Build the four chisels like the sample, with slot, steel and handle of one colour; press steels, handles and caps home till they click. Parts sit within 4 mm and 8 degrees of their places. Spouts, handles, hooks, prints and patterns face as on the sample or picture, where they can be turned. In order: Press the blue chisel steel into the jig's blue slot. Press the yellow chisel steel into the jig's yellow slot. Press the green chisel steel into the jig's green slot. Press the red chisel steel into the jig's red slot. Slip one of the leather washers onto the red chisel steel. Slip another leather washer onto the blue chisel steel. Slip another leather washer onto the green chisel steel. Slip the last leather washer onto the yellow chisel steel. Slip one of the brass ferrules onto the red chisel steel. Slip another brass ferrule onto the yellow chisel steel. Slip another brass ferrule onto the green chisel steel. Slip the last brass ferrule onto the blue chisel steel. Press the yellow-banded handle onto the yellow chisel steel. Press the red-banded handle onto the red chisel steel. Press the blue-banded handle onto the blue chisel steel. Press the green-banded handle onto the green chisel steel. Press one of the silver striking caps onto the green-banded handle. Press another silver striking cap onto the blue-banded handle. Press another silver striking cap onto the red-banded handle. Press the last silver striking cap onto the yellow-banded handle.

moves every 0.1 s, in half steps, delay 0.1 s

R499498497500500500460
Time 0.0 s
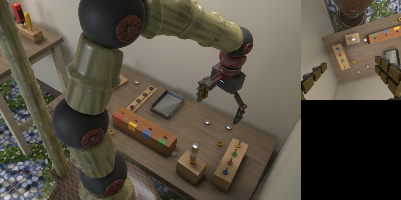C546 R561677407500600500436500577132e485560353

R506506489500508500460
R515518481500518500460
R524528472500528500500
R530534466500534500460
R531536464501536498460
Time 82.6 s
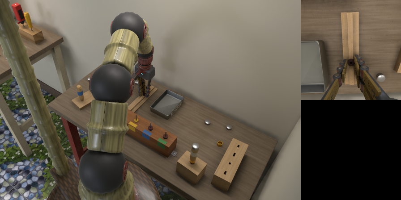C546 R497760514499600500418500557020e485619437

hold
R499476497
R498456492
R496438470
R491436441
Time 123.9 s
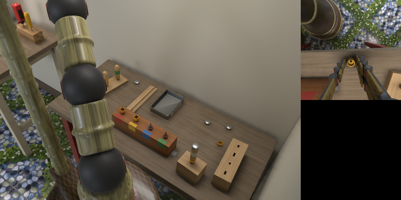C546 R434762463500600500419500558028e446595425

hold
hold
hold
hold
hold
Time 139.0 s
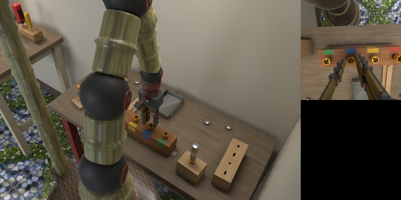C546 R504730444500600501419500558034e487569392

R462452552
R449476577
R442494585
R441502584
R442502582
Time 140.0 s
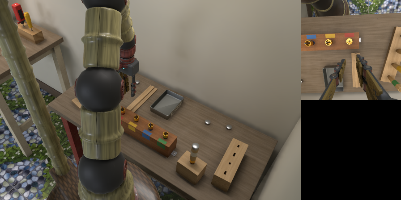C546 R476723484501600500419501558031e472579412

R441502584
R441502584
R441502584
R440502581
R442500582
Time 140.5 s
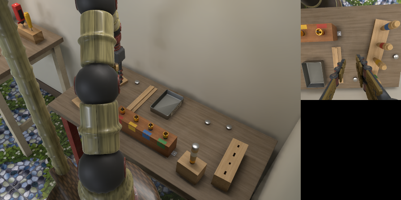C546 R460725507500600500419501558031e464592426

R442500582
R444502579
R453500565
R466500545
R482496524
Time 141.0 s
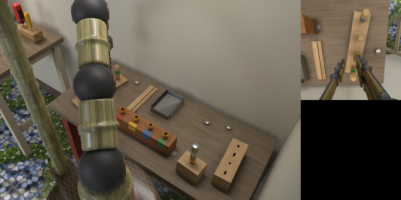C546 R446726527500600499419501558031e459604435

R494496506
hold
R500496496
R499496497
R499506497
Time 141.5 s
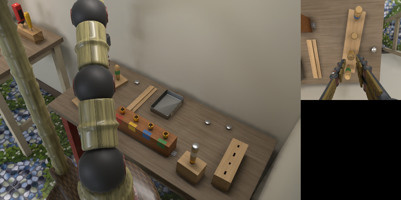C546 R444726530500600500419500558031e457607437

R502522496
R502532496
R502530496
R499524497
R500516496
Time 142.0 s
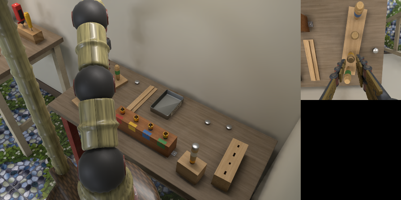C546 R444732530500600500419500558031e457610439

R500508496
hold
hold
R499496497500500500469
R499496497
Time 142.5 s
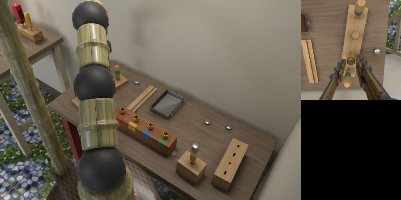C546 R444735530500600500419500558031e457612440

hold
hold
hold
hold
hold
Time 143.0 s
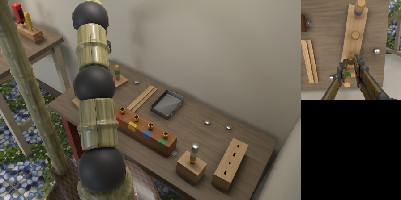C546 R444735530500600500419500558019e457612440

hold
hold
hold
hold
hold
R499472497
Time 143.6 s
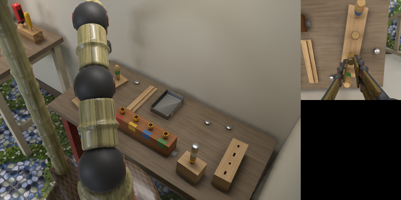C546 R444735530500600500419500558018e457612440

R500448496
R502424492
R507420483
R523428458
R542448427
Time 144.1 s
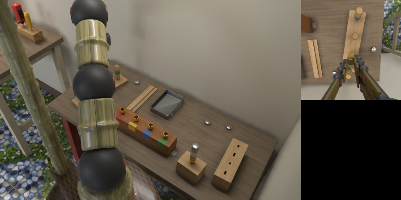C546 R445720528500600501419499558018e459600432

R553466408
R554474402
R554478402
R554480402
R555480403
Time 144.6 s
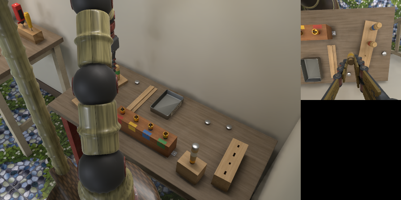C546 R459713504500600501419499558018e466581415

R555480403
R555478403
R555478400
R554478402
R554480402
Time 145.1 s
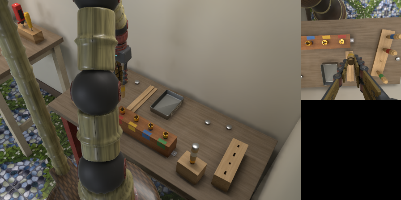C546 R474708478500600501419499558018e473569395

R553480406
R551480411
R540484431
R526488453
R512494477
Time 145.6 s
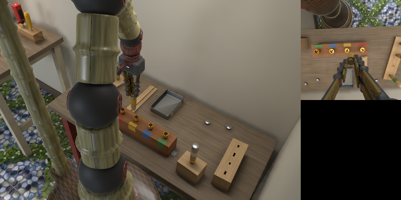C546 R487704457500600501419499558018e476563380

hold
hold
hold
R500510496
R500524496
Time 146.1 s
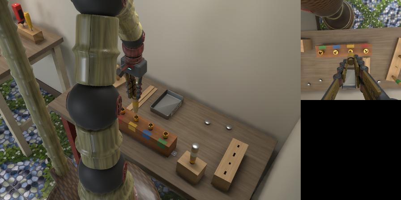C546 R488704455500600500419500558018e476563380

R502526496
R501520498
R499520497
R498522495
R500526496
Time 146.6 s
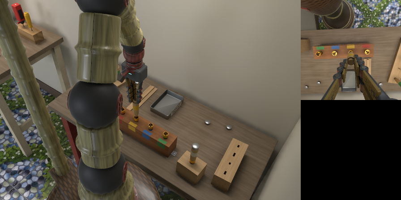C546 R488712455500600500419500558018e477565385

R500528496
R498526495
R498520495
R499518493
hold
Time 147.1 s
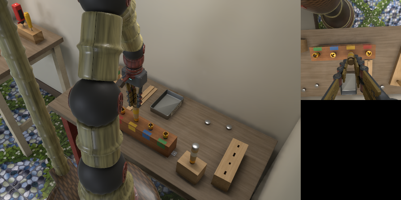C546 R488716455500600501419500558018e478567388

hold
R499508497
R499498497500500500514
R499496497
hold
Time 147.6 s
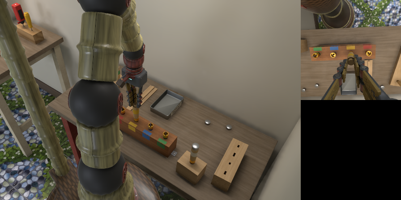C546 R488716455500600500419500558018e478567388

hold
hold
hold
hold
hold
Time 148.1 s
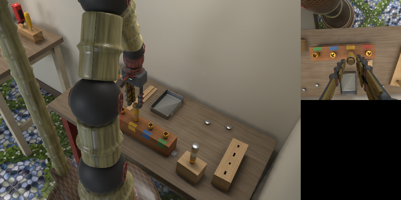C546 R488716455500600500419500558032e478567388

R499494497
R501476498
R498456499
R489448508
R476454519
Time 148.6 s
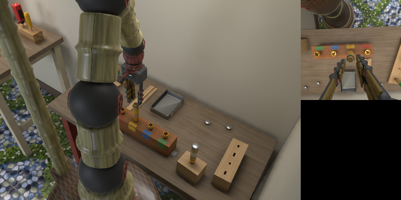C546 R487709456500600501419500558032e476564383

R457478545
R440504563
R431520572
R428524573
R428524570
